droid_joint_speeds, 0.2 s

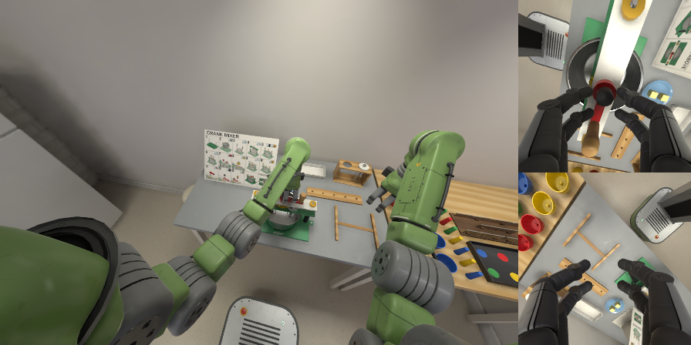R joints 17 1 92 23 111 158 -40, 521 -331 303, 0 1 -100, -70 72 0, 39, tips 18 -28 147, 18 27 147, -18 27 147, -18 -27 147. L joints -24 16 48 50 63 -151 -77, 544 -10 209, 0 0 -100, 96 27 0, 33, tips 19 24 147, 18 -25 147, -18 -24 146, -18 24 146. Torso joints 828. Base. Camera 111 15 832, 64 14 -75, 22 -98 0

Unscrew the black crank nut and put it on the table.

[0.00, -0.03, -0.05, 0.07, 0.03, -0.03, 0.03, 0.68, 0.000, 0.000, 0.000, 0.000, 0.000, 0.000, 0.000, 0.000, 0.000, 0.000, 0.000, 0.000, -0.01, -0.10, 0.05, 0.03, -0.03, 0.04, -2.08, 0.74, 0.000, 0.000, 0.000, 0.000, 0.000, 0.000, 0.000, 0.000, 0.000, 0.000, 0.000, 0.000, 0.017, 0.000, 0.000, 0.00]
